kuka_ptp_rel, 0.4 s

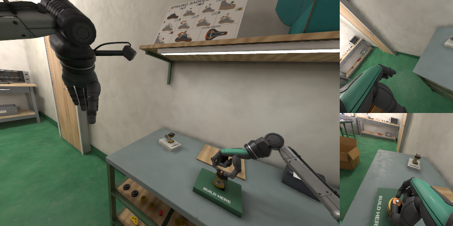R joints -22 53 61 113 99 -88 -4, 365 -441 945, -6 41 -91, 99 16 1, 8, tips 18 30 107, 18 62 109, 6 45 66, -10 41 59, -22 41 53. L joints 125 13 -76 76 74 -97 61, 563 -28 1164, 0 0 -100, -100 0 0, 96, tips 15 12 123, 21 -106 124, 4 -106 125, -13 -107 122, -28 -104 102. Torso joints 187. Base. Camera 172 -48 1280, 81 -52 -27, -51 -85 10

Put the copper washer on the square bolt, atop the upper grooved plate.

R: PTP_REL {A1 -0.16, A2 -0.66, A3 -0.16, A4 0.40, A5 -0.46, A6 0.39, A7 -0.44}
R: GRIP(11.4)
R: SET_thumb({thumb_x 1.0, thumb_y -4.5, thumb_z 1.7})
R: SET_index({index_x -0.1, index_y 7.2, index_z 2.4})
